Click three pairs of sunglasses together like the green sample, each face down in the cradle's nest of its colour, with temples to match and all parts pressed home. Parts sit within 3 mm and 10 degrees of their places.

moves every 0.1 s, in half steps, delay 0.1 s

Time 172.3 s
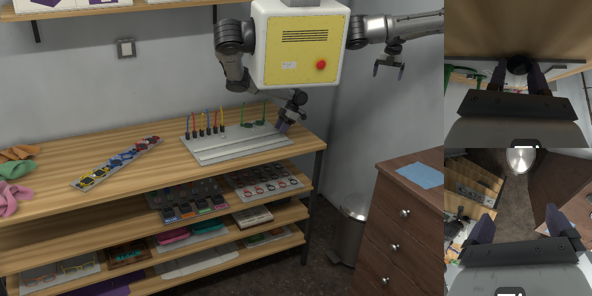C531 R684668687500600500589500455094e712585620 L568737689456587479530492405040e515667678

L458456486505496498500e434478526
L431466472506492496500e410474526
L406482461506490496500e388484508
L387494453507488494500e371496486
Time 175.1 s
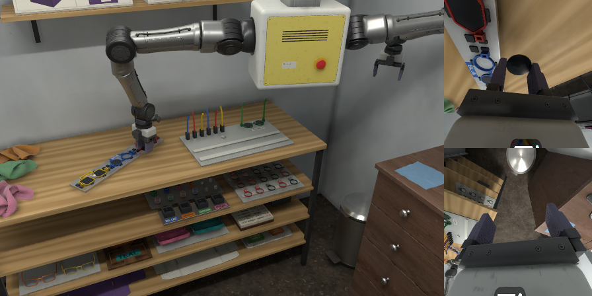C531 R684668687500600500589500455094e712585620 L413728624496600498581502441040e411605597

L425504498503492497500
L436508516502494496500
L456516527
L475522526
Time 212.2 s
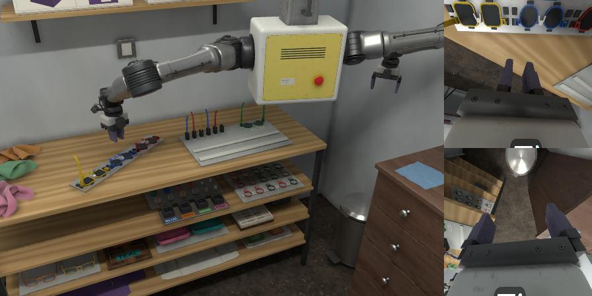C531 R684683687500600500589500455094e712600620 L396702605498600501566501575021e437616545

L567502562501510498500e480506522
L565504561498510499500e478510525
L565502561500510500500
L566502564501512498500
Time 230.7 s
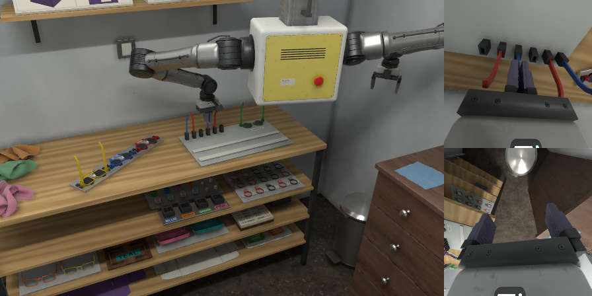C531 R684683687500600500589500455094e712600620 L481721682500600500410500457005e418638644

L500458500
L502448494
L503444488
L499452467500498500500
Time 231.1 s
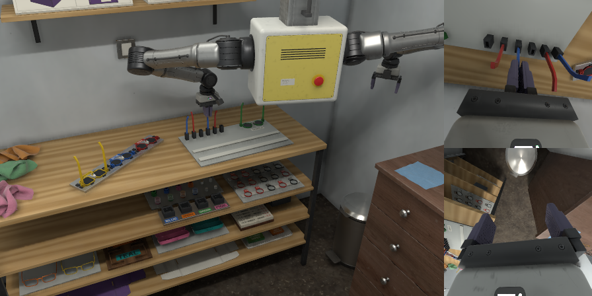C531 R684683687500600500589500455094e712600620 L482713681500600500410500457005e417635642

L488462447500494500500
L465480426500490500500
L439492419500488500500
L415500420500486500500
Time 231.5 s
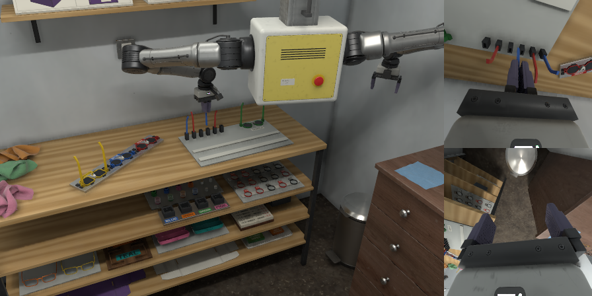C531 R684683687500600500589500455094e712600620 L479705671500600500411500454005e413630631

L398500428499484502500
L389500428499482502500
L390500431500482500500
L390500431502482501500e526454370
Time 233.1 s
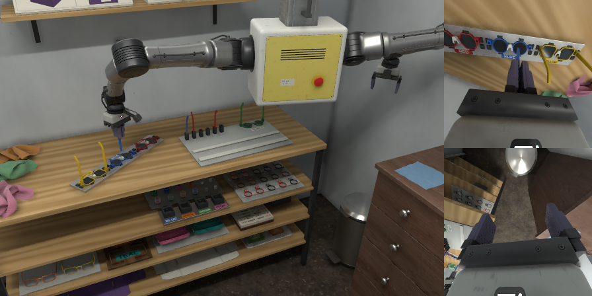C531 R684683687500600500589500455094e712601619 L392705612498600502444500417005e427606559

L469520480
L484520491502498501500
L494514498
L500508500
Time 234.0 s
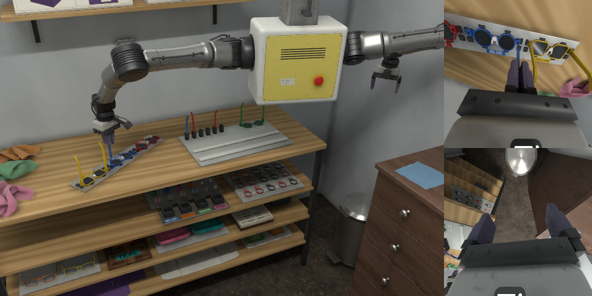C531 R684683687500600500589500455094e712600620 L384709607497600502448500415005e426609560

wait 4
L500510500500502500500
L500520500501504503500
L500528500
L500528500
L499524502
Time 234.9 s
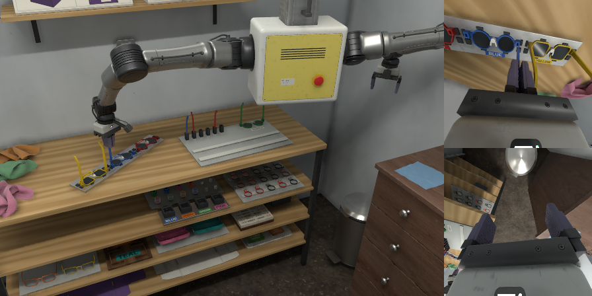C531 R684683687500600500589500455094e712600620 L384713607496600503446500416005e425610561

L500516500
L500510500
L500508500
L500510500
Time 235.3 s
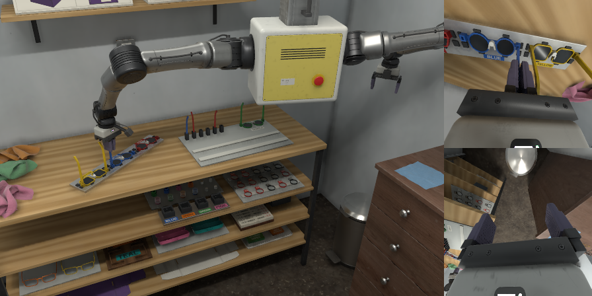C531 R684683687500600500589500455094e712600620 L384717607496600503446500416005e423612563

L500510500
L500508500
L500506500
hold
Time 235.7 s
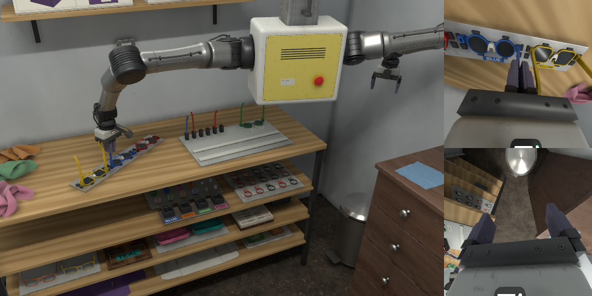C531 R684683687500600500589500455094e712600620 L384719607496600503446500416005e422612564

hold
L500508500
L500512500
L500514500
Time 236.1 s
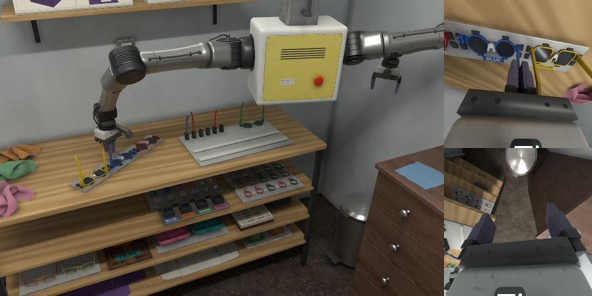C531 R684683687500600500589500455094e712600620 L384719607496600503446500416005e422612565

L500516500
L500518500
L502516501
L502510501
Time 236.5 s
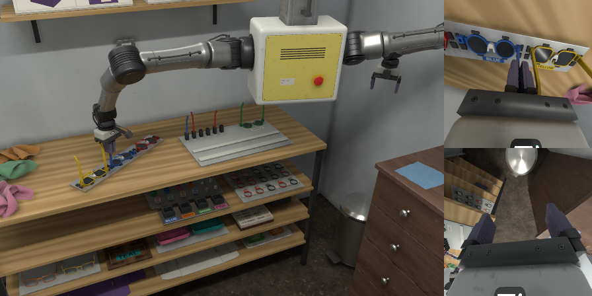C531 R683684687500600500589500455094e712600620 L384719607497600503446501416005e422613565

L502504501
hold
L500502500
hold
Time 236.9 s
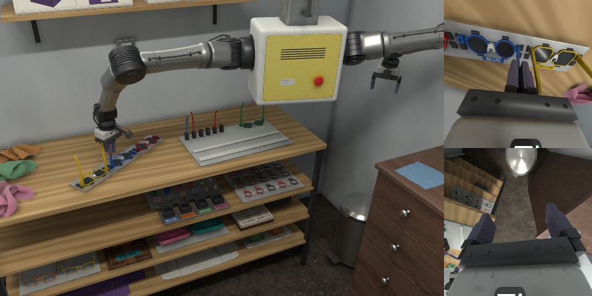C531 R684683687500600500589500455094e712600620 L384719607496600503446500416005e422612565

hold
L500502500500500500516
hold
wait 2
L500502500
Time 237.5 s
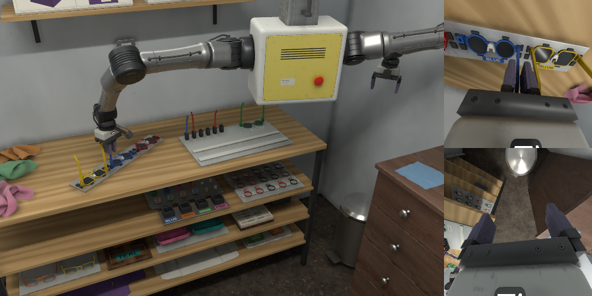C531 R684683687500600500589500455094e712600620 L384719607496600503446500416017e422612565

hold
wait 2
L500496500
L500488500
L501472498
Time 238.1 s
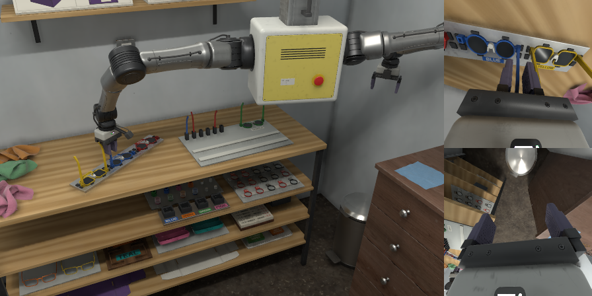C531 R684683687500600500589500455094e712600620 L384719607496600503446500416021e422612565

L501454498e519484471
L508444492500496500500e524478465
L519442482500492500500e532472457
L535454480501480498500
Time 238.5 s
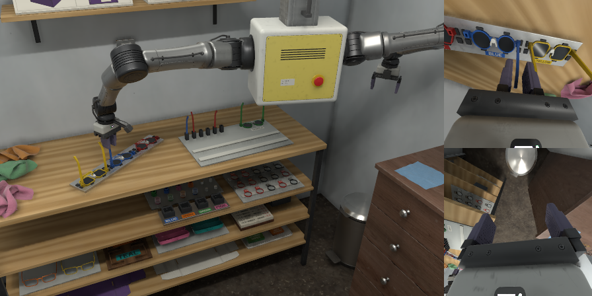C531 R684683687500600500589500455094e712600620 L385711607496600503447500415021e426609560

L550474489501466498500
L562490514502452496500
L564498543502442496500
L563500560502436496500e487506516
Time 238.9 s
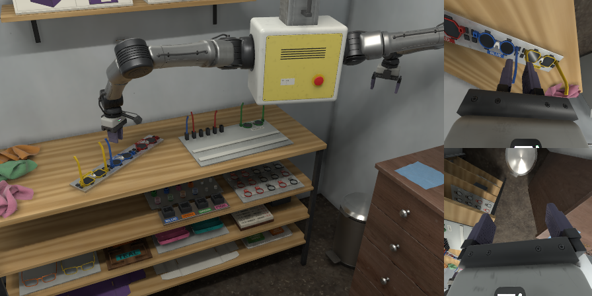C531 R684683687500600500589500455094e712600620 L395704605497600502468501405021e431603554

L562502564501432498500e484514517
L562502564501430498500e482520521
L564502565502432496500e482524523
L563502566502432496500e478530530
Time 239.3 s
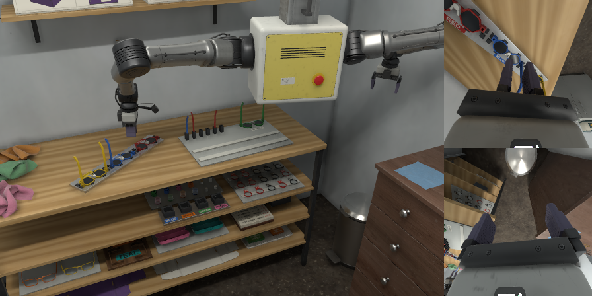C531 R684683687500600500589500455094e712600620 L408704618497600502515502401021e428605558

L561502566501432498500e476528531
L563502566501432498500e474534541
L564500565501432498500
L562502564501430498500
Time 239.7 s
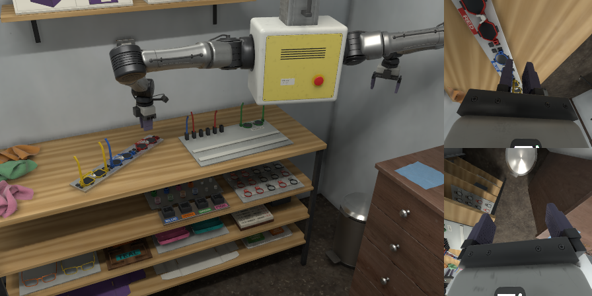C531 R684683687500600500589500455094e712600620 L421704632498600501560502420021e423611564

L562502564501430498500
L562502564501432498500
L564500565502432496500
L561502566501432498500
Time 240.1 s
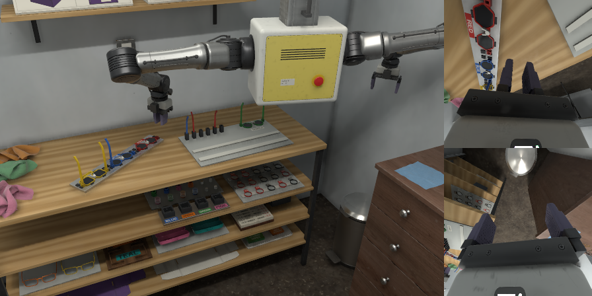C531 R684683687500600500589500455094e712600620 L434705645498600501591502458021e416617577

L562502564499432497500
L560502563499432497500
L557500560501436498500
L551500553501444498500
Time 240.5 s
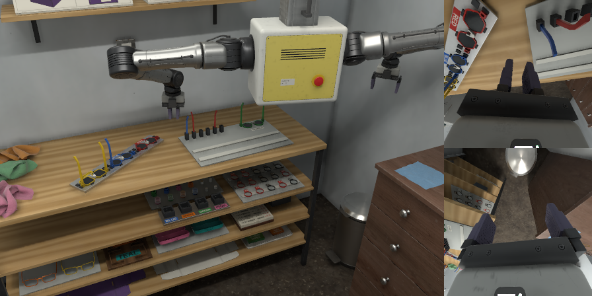C531 R684683687500600500589500455094e712600620 L447705659499600500600501506021e411621596

L543500542500454500500
L530502531500466500500e498502556
L518502519500478500500
L509500510501490498500
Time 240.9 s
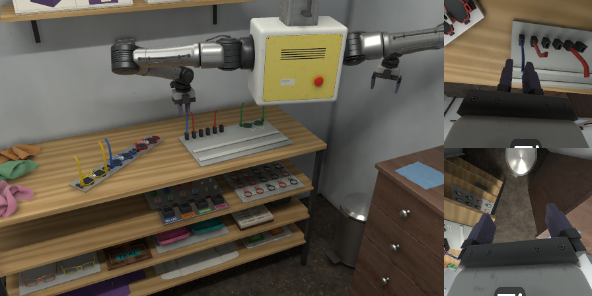C531 R684683687500600500589500455094e712600620 L456705668500600500592500539021e410623611

hold
L500500500500500500500
hold
hold
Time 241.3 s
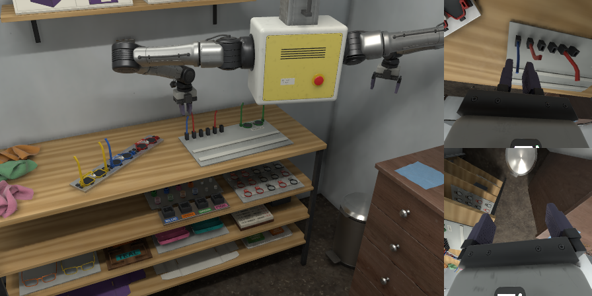C531 R684683687500600500589500455094e712600620 L457705670500600500590500543021e410623613

hold
L501516498
L499536497500502500500
L500554500
L500564500
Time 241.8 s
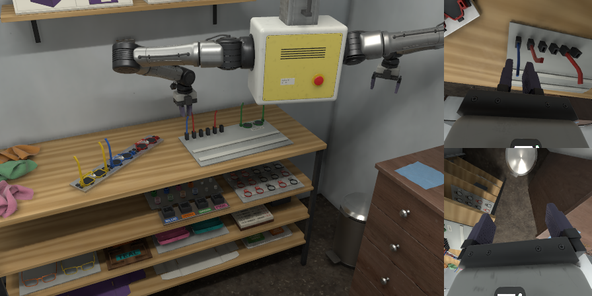C531 R684683687500600500589500455094e712600620 L457709669500600500591500542021e410624615

L500558500
L500544500
L500524500
hold
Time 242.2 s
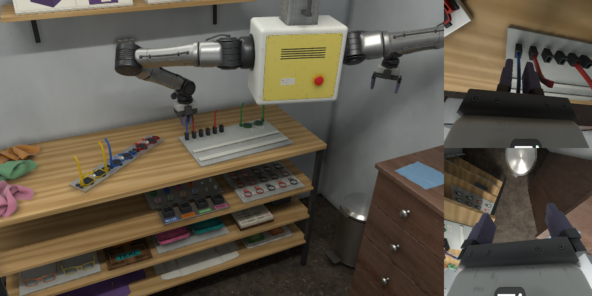C531 R684683687500600500589500455094e712600620 L457721669500600500591500542021e411627621

hold
hold
L500500500
L500500500500500500479
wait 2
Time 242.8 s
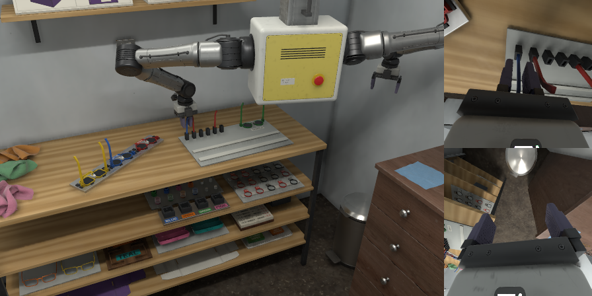C531 R684683687500600500589500455094e712600620 L457722669500600500591500542021e411628622

hold
hold
hold
hold
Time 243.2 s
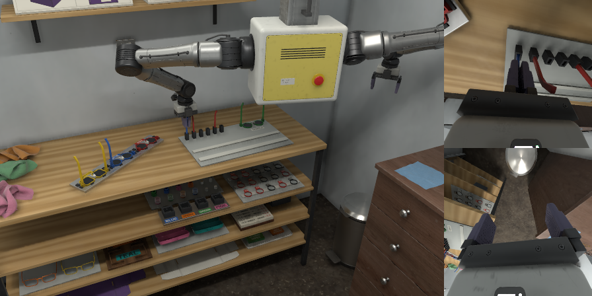C531 R684683687500600500589500455094e712600620 L457722669500600500591500542005e411628622

hold
L500492500
L500482500
L500470500
L500458500
L496448498500504500500
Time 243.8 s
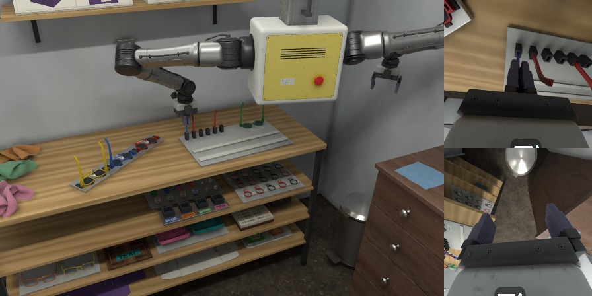C531 R684683687500600500589500455094e712600620 L457718669500600500591500542005e411627620

L493444497500510500500
L482452490500522500500
L474462484500534500500
L463480475500548500500
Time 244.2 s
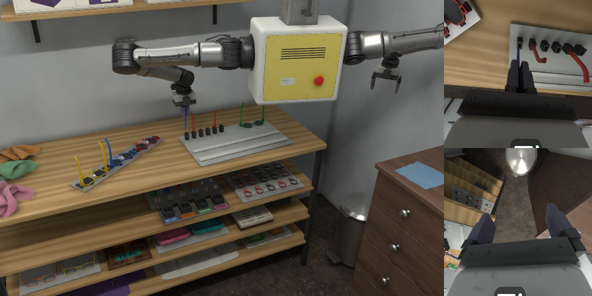C531 R684683687500600500589500455094e712600620 L455707669500600500594500535005e410623612

L454492469500560500500
L449498467499566502500e507494438
L448500469499568502500e509496439
L448500469499568502500e510498441
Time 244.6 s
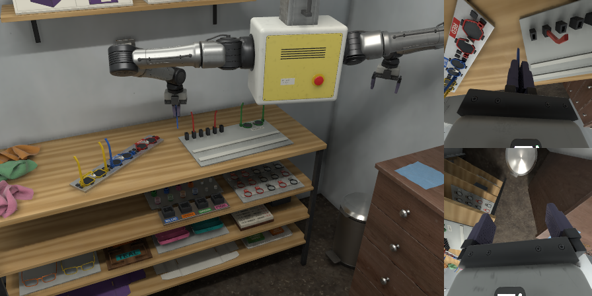C531 R684683687500600500589500455094e712600620 L446704663500600500600500495005e411621599

L448500469499568502500e510496446
L449502467499568502500
L449502467501566503500
L449500467501566503500
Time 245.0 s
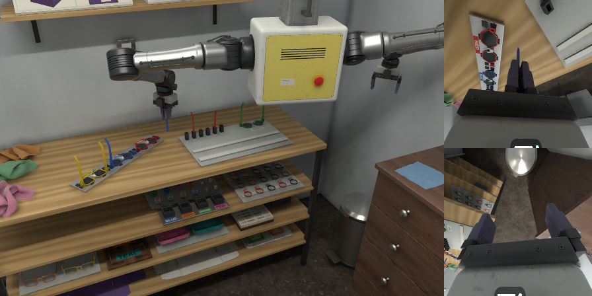C531 R684683687500600500589500455094e712600620 L435704656499600500585501448005e413620587

L448500469499568502500
L448500469499568502500e512492462
L450500470499568502500e512494462
L451500468499568502500e514492467
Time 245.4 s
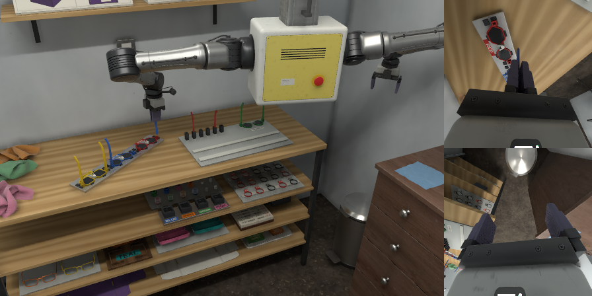C531 R684683687500600500589500455094e712600620 L425704649498600501551502414005e416618578

L448500469499568502500e512488472
L448500469499568502500e512490472
L451500468499566502500
L453500469499564502500
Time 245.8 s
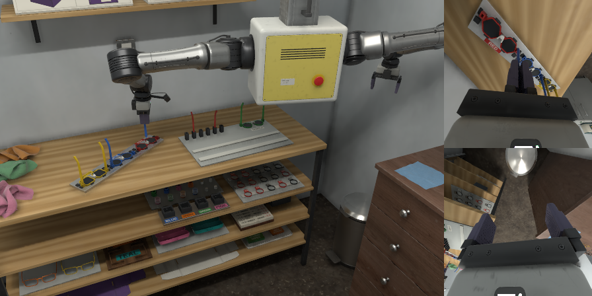C531 R684683687500600500589500455094e712600620 L414705642498600502505502400005e418616572

L454500471498560504500
L458504475498554504500e506492487
L468508479497544501500e504498491
L478516486500532500500
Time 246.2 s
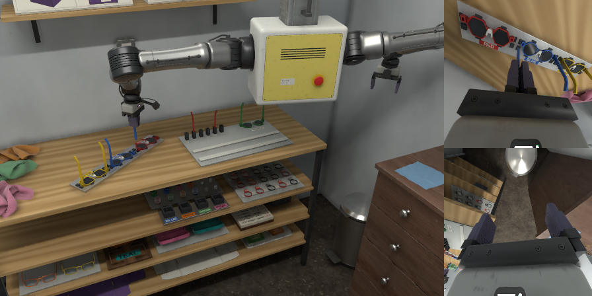C531 R684683687500600500589500455094e712600620 L404705636497600502462500407005e420613569

L484520491499520502500
L493518495499510502500
L498514499500504500500
L500508500
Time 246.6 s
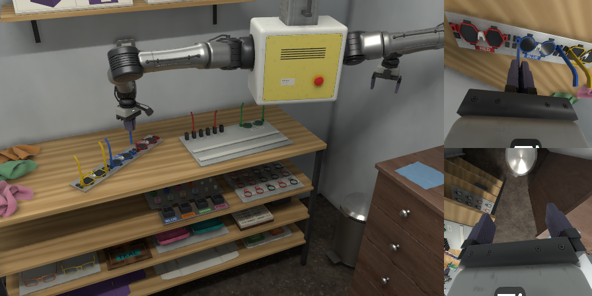C531 R684683687500600500589500455094e712600620 L401708634496600502447500415005e420614570

hold
hold
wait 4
L503510499500502500500
L505520498
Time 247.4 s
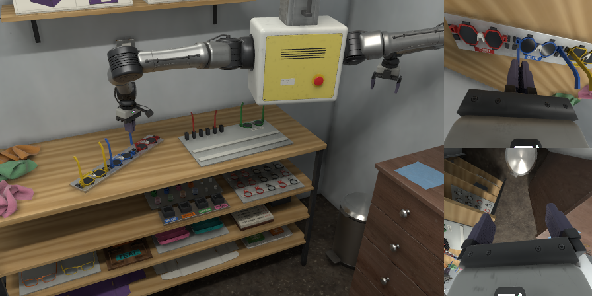C531 R684683687500600500589500455094e712600620 L401709634497600502447500415005e419614570

L503528497502502501500
L501528498
L498522499
L500516500
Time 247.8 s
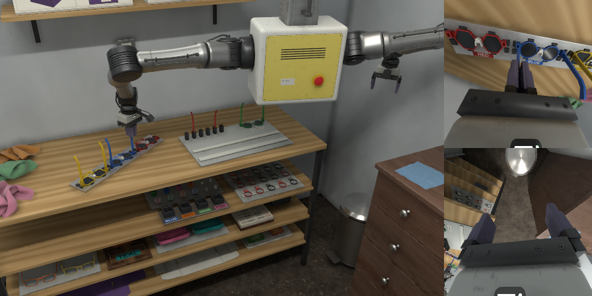C531 R684683687500600500589500455094e712600620 L401715633497600503446500416005e418614573

L502512501
L500510500
L500508500
L500508500
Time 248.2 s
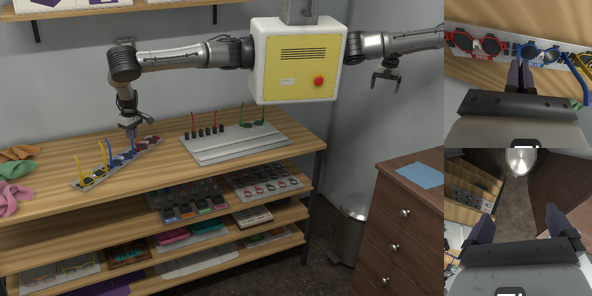C531 R684683687500600500589500455094e712600620 L401718634497600503446501416005e417615575

L500508500
L500508500
hold
L500502500
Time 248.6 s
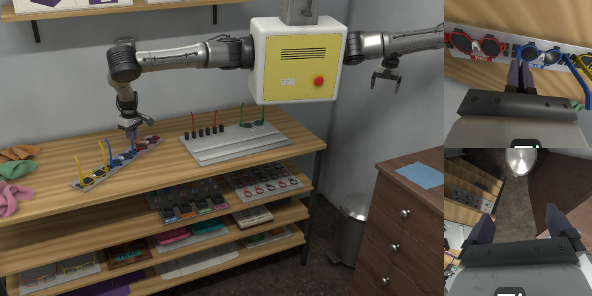C531 R684683687500600500589500455094e712600620 L401719634497600503446501416005e417615576

hold
hold
L500506500
L500510500
L500514500
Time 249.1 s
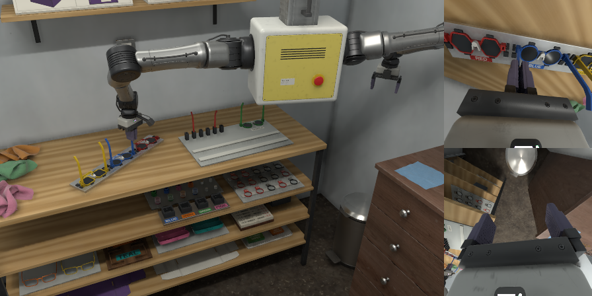C531 R683683687500600500589500455094e712600620 L401719634497600503446500416005e417615576

L500518500e497510503
L501520498
L501518498
L501512498
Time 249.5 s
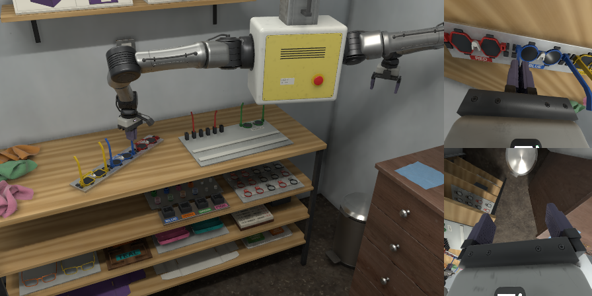C531 R683684687500600500589500455094e712600620 L401719634497600502446501416005e417616576

L501506498
hold
hold
hold
L500506500500500500516
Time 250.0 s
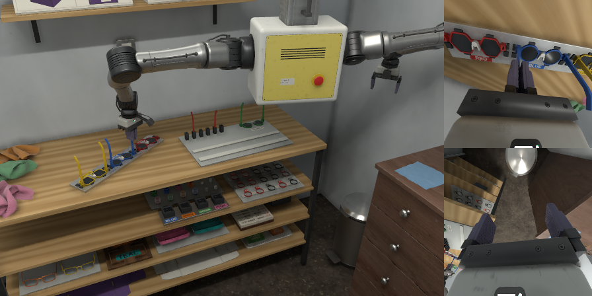C531 R683683687500600500589500455094e712600620 L401719634497600503446501416005e417616575

hold
hold
hold
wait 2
L500498500
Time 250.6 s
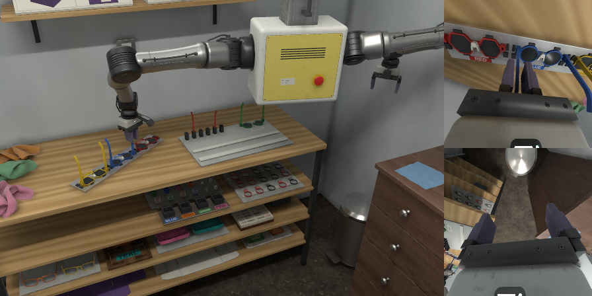C531 R684683687500600500589500455094e712600620 L401720634497600503446501416021e417616576

hold
hold
hold
L500496500
